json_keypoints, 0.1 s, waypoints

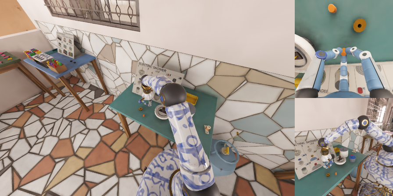R 507 337 864, 0 -8 -100, 75 66 -5, 8, tips 0 -13 147, 11 6 146, -10 5 146. Base. Camera 14 177 1527, 63 22 -75, 33 -94 0
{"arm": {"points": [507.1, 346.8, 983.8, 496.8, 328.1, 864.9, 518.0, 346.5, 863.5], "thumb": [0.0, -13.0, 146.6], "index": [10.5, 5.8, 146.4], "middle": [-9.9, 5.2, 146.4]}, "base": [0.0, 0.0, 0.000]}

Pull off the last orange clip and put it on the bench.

{"arm": {"points": [507.5, 346.7, 958.0, 501.4, 332.9, 838.5, 515.8, 346.8, 837.9], "thumb": [0.0, -5.0, 142.6], "index": [2.5, -0.2, 141.4], "middle": [-1.9, -0.8, 141.4]}, "base": [0.2, -0.1, 0.000]}
